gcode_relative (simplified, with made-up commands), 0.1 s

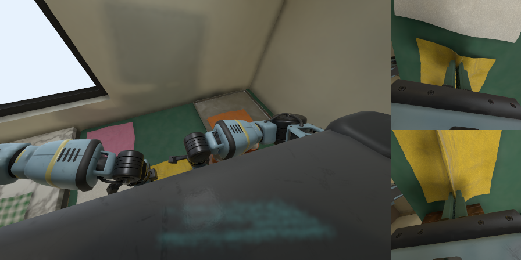R 292 -82 50, 0 -1 -100, 100 3 0, 2. L 290 113 49, 0 -1 -100, 100 2 0, 5. Base. Camera 115 -21 607, 56 -17 -81, -29 -96 0

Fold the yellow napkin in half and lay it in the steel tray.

T1 G91 G1 X0.1 Y0.1 Z7.7 A0.0 B0.0 C0.0 S0.0
T2 G91 G1 X-0.5 Y0.0 Z7.2 A0.0 B0.0 C0.0 S1.5
